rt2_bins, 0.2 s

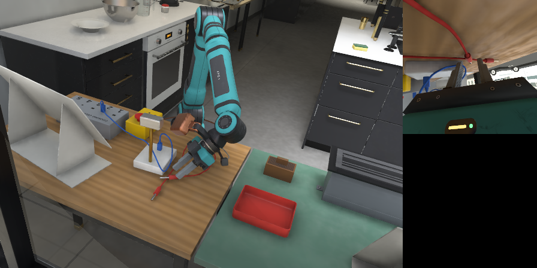R 821 28 34, 28 -67 -69, 92 39 0, 34. Base. Camera 1673 103 713, -85 -2 -52, -8 99 11

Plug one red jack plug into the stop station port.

0 129 125 121 124 126 130 176 128 128 128
